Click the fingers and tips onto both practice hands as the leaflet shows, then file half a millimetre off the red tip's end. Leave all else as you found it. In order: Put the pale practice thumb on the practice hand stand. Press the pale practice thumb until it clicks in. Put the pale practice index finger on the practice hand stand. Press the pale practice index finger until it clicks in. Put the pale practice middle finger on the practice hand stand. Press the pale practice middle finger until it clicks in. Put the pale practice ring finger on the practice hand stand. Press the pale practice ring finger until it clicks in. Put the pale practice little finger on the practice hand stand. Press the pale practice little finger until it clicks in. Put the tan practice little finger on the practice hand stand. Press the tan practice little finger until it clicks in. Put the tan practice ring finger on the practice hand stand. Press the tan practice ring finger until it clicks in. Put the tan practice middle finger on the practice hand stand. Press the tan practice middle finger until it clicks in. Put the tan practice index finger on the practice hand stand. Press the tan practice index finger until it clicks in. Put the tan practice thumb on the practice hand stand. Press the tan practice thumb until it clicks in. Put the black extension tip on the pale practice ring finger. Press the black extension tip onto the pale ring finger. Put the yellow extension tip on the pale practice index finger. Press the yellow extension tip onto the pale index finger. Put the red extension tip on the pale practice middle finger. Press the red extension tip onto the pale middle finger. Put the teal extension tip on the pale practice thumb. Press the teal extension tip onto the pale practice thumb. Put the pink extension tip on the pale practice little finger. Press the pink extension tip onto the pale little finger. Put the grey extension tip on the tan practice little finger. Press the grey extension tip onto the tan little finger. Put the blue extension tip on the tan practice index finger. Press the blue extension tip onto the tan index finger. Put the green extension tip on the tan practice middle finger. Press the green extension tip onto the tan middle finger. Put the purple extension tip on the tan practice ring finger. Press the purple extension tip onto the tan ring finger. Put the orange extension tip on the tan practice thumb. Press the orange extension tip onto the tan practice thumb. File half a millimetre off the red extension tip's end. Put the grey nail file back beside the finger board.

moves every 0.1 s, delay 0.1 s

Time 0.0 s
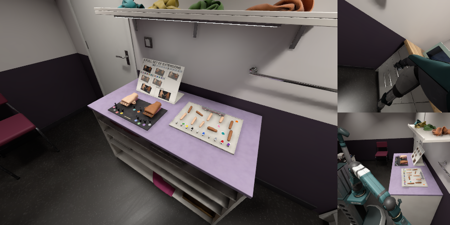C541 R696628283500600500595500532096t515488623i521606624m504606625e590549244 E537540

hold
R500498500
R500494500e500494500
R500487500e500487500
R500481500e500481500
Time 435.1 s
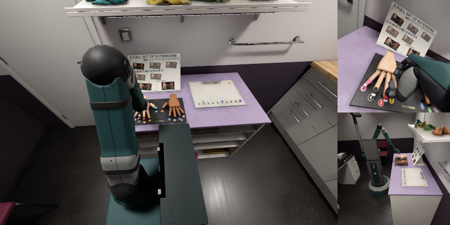C552 R451674392478597506523500597011t518529607i518565608m506543574e461546318 E406552

R501500500 B500500449
B500500439
B500500431
R500500500 B500500427
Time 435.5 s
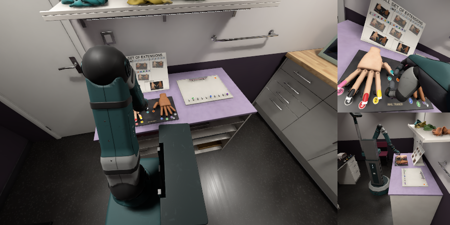C552 R451674392478597506523500597011t518529607i518565608m506543574e462546318 E406552

B500500425
B500500425
B500500427
B500500433
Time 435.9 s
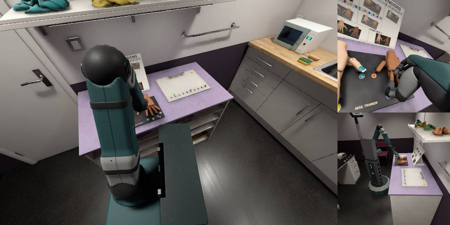C552 R451674392478597506523500597011t518529607i518565608m506543574e462546318 E406552

B500500442
B500500452
R500500500 B500500463
B500500476
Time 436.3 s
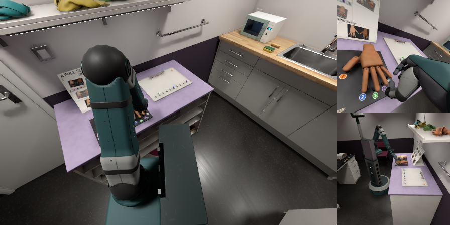C552 R451674392478597506523500597011t518529607i518565608m506543574e462546318 E406552

R500500500 B500500489
R499500499
hold
hold
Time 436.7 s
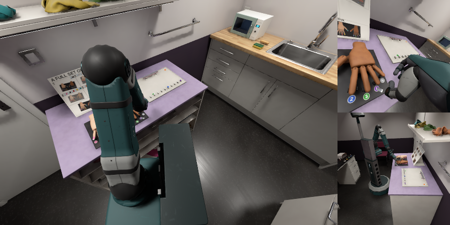C552 R451674392478597505523500597011t518529607i518565608m506543574e462546318 E406552

hold
R502508499
R503517499
R504520499500501500500
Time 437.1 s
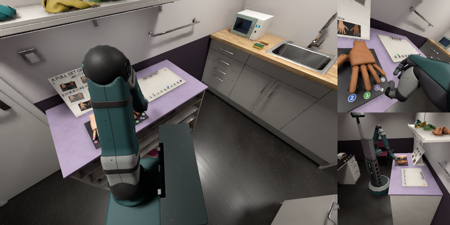C552 R451676392478597505523500597011t518529607i518565608m506543574e462547319 E406552

R504517499
R502510499
R501503500
hold
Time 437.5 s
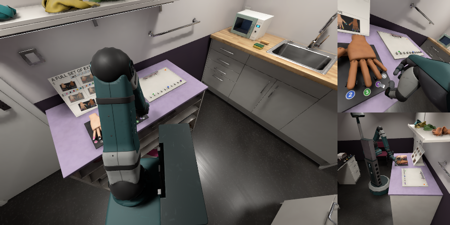C552 R452682391479597506524500597011t518529607i518565608m506543574e462551325 E406552

R501500500
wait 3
R499504500
R498508499
R496515499
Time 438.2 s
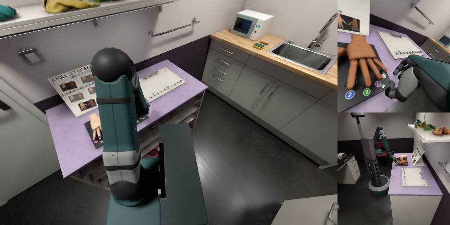C552 R452683391478597506524500597011t518529607i518565608m506543574e462552327 E406552

R495520500
R494522500500499501500
R495522500
R496519499
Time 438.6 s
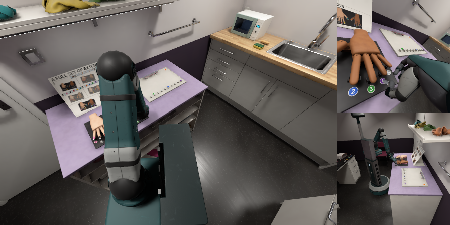C552 R451690391478597505523500597011t518529607i518565608m506543574e461556332 E406552

R498515499
R499510500
R500505501
R500502500
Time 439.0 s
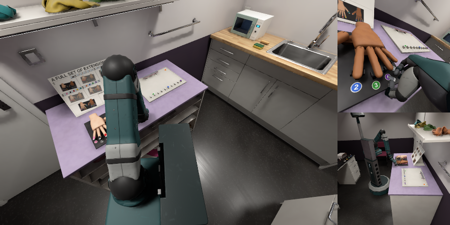C552 R449697391477597505523500597011t518529606i518565608m506543574e460562338 E406552

hold
hold
Rt500505500i500495500
hold
R500501500i501495500
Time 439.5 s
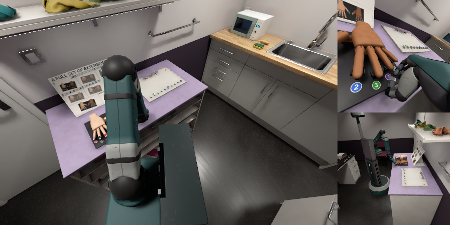C552 R449697391477597505523500597006t518532606i518562608m506543574e460562338 E406552

Ri501495500
R500500500i501495500
Rt500497500i500495500
R500501500t500496500i500495500
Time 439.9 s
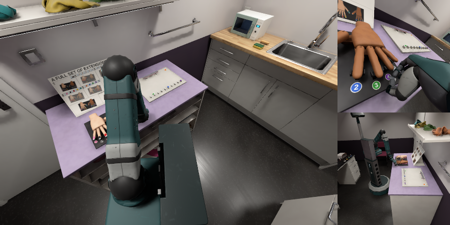C552 R449697391477597505523500597002t518534606i519557608m506543574e460562338 E406552

Ri500495500
Rt500501500i500500499
Rt500503500i500500499m500500498
Ri500500499m500500497
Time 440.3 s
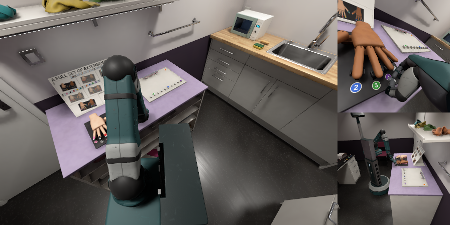C552 R449698391477597505523500597002t518532606i519554607m506543574e460562338 E406552

Ri500499500m500500497
Rt500501500m500500497
Ri500498500m500500497
hold
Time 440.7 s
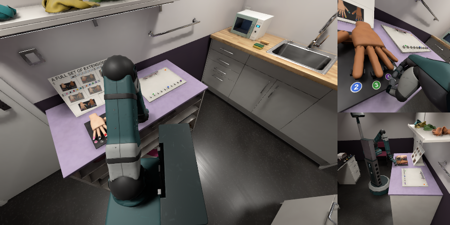C552 R449697391477597505523500597000t518534606i519554607m506544570e460562338 E406552

R500501500
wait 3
R500501500
hold
hold
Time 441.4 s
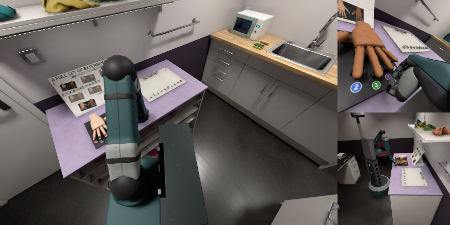C552 R449697391477597505523500597000t518534606i519554608m506544569e460562338 E406552

R500500500
R500499500
R500496500
R500493500
R500492500
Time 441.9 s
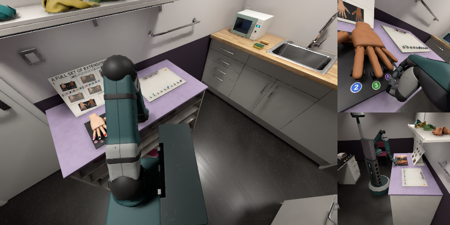C552 R449697391477597505523500597000t518534606i519554608m506544569e460561337 E406552

R500494500
R500497500
R500499500
hold
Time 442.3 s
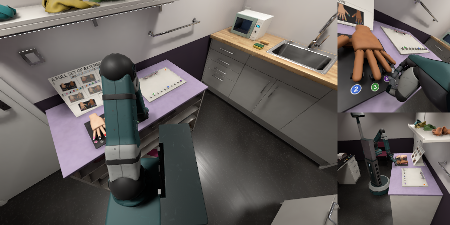C552 R449694391477597505523500597000t518534606i519554608m506544569e460559335 E406552

hold
R500497500
R500494500
R500489500
R500484500
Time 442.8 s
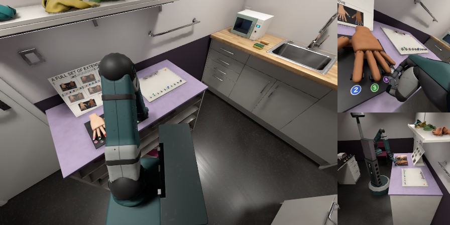C552 R449693391477597505523500597000t518534606i519554608m506544569e460558334 E406552

R500481499
R500481500
R500481502499501501500
R500482506498503502500
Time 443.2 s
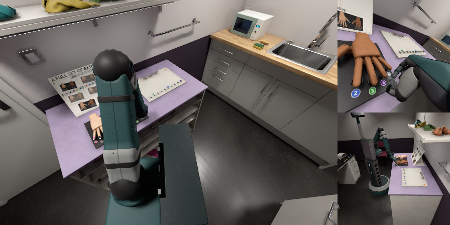C552 R449685391477597505523500597000t518534606i519554608m506544569e460553328 E406552

R500486517493510506500
R501491527487518511500
R502495535482526514500
R502497538479532515500
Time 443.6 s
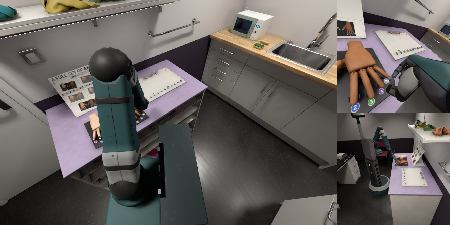C552 R449679398469595499536513592000t518534606i519553608m506544569e461551326 E406552

R502498536478535514500
R502498534477537511500t499502499i500497498
R502498534479535508500
R502498533481532505500
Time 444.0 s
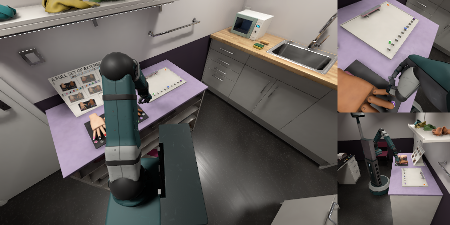C552 R449678415445583492571552547000t518534606i519553608m506544569e461562338 E406552

R502496531485525502500
R502495528490518501500
R502496521494511500500
R501497514497506500500
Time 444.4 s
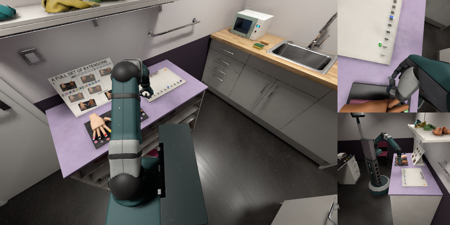C552 R449676427440580495579560512000t518534607i519553608m506544569e461572345 E406552

R500498507
R499499502500501500500
hold
hold
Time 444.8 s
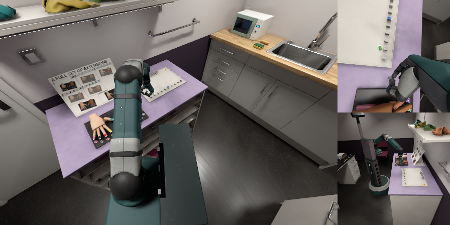C552 R449675431440580496580560506000t518534607i519553608m506544569e461576348 E406552

hold
B500500506
B500500519
R499500499 B500500534
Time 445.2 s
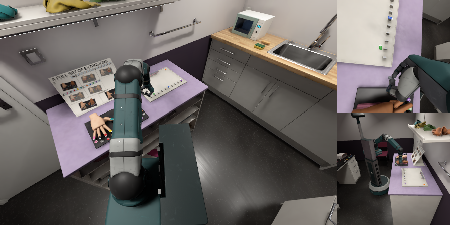C552 R449675431440580496580560506000t518534607i519553608m506544569e461576348 E406552

R498500499500499500500 B500500546
B500500556
R499500500 B500500565
B500500571
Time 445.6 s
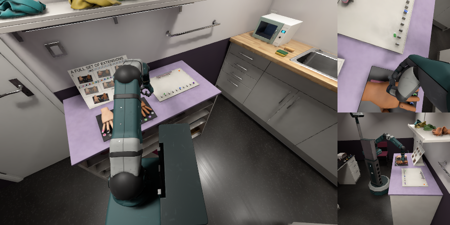C552 R449676430440580496580560507000t518534607i519553608m506544569e461576348 E406552

B500500575
B500500576
B500500574
B500500569
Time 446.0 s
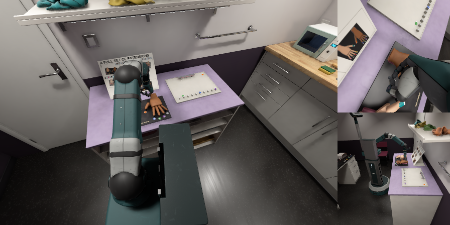C552 R449676430440580496580560506000t518534607i519553608m506544569e463576348 E406552

B500500562
B500500553
B500500542
B500500530
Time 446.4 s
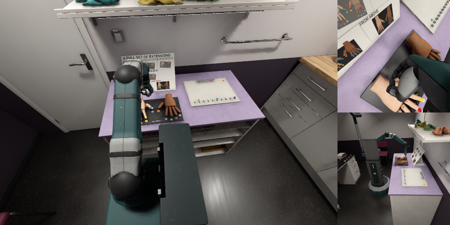C552 R449676430440580496580560506000t518534607i519553608m506544569e462576348 E406552

R501499500 B500500516
R502499500 B498500505
R502500500 B492500500
B482500499
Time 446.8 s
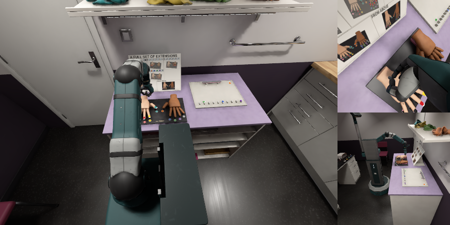C552 R449675430440580496580560506000t518534607i519553608m506544569e461576348 E406552

B472500499
B463500499
B455500500
B448500500
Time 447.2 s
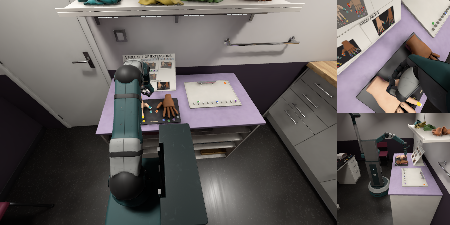C552 R450676430440580496580560506000t518534607i519553608m506544569e462576348 E406552

B443500500
B438500500
B434500501
B431500501
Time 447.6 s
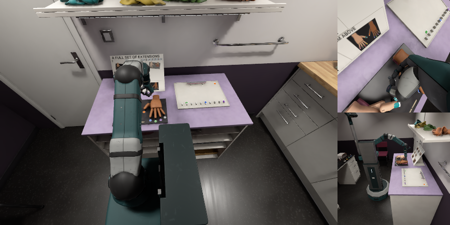C552 R450676430440580496580560506000t518534607i519553608m506544569e458576348 E406552

B430500501
B431500500
B433500500
B435500500
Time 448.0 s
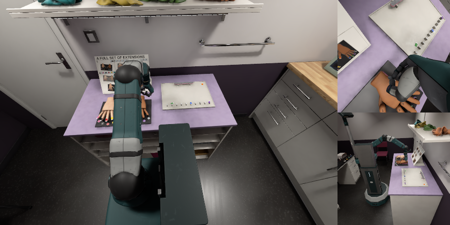C552 R449675430440580496580560506000t518534607i519553608m506544569e461576348 E406552

B439500500
B446500500
B453500501
B460500501
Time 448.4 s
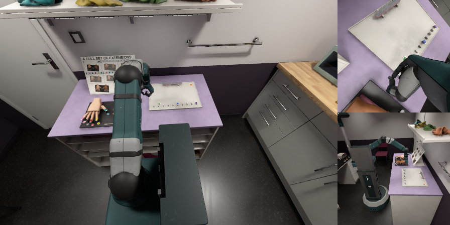C552 R449675430440580496580560506000t518534607i519553608m506544569e461576348 E406552

B468500500
B478500500
B488500500
hold
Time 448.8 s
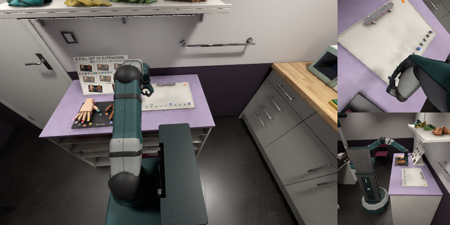C552 R449675430440580496580560507000t518534607i519553608m506544569e460576348 E406552

hold
hold
hold
R500506500
